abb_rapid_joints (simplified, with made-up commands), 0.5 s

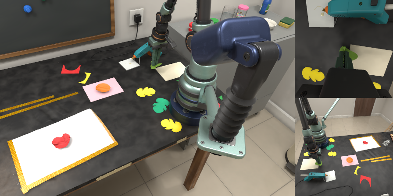R joints 43 8 146 20 1, 203 -189 54, 8 -7 -99, -69 -72 0, 2. Camera 46 679 675, 14 -71 -69, -96 -26 7
MoveAbsJ [43.1,7.9,146.3,19.6,0.5], v10, fine, tool0;
g_MoveTo 1.6;

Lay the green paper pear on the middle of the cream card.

MoveAbsJ [62.1,14.2,145.8,16.7,0.2], v200, fine, tool0;
g_MoveTo 1.3;
